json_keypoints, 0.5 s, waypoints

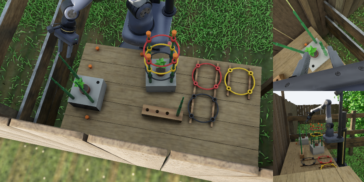R 425 -301 1073, 55 -26 -80, -42 -91 1, 46. Base. Camera 898 245 2087, -31 -14 -94, -20 98 -8
{"arm": {"points": [359.2, -269.8, 1168.9, 438.6, -270.9, 1073.0, 410.8, -330.9, 1073.5]}, "base": [0.0, 0.0, 0.000]}

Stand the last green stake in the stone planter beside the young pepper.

{"arm": {"points": [378.4, -113.5, 1185.6, 449.9, -81.3, 1088.9, 447.9, -147.3, 1088.0]}, "base": [0.0, -0.1, 0.000]}
